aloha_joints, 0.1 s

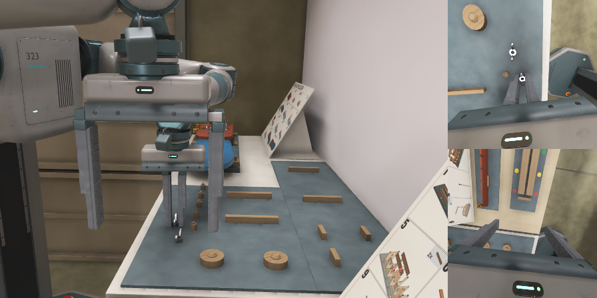R joints 100 55 -93 88 -85 96 -73, 642 -420 176, 0 0 -100, -96 -28 0, 128. L joints 83 4 -93 96 82 -87 23, 518 -102 14, 0 0 -100, -94 -34 0, 15. Torso joints 644. Base. Camera 837 -777 360, -29 93 -24, 95 30 2
[1.444, 0.068, -1.627, 1.674, 1.435, -1.522, 0.395, 0.12, 1.751, 0.964, -1.617, 1.536, -1.477, 1.671, -1.275, 1.00, 0.644, 0.000, 0.000, 0.000]

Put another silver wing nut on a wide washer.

[1.476, 0.083, -1.596, 1.705, 1.469, -1.549, 0.414, 0.00, 1.751, 0.964, -1.617, 1.537, -1.477, 1.670, -1.274, 1.00, 0.644, 0.000, 0.000, 0.000]
